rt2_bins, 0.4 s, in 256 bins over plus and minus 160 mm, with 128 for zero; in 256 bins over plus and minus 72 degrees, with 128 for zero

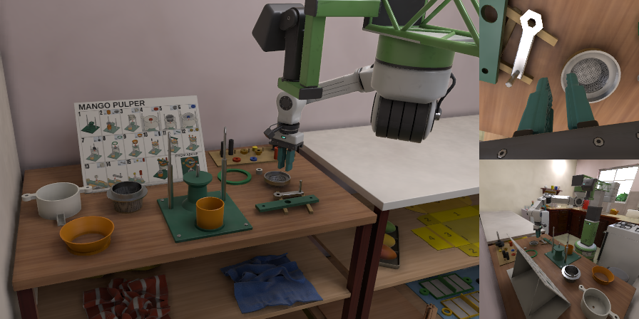R 856 -27 95, -1 1 -100, 87 50 0, 20. Base. Camera -360 632 703, 85 -35 -40, -36 -93 4

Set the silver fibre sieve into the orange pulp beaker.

0 136 114 110 128 128 128 203 128 128 128
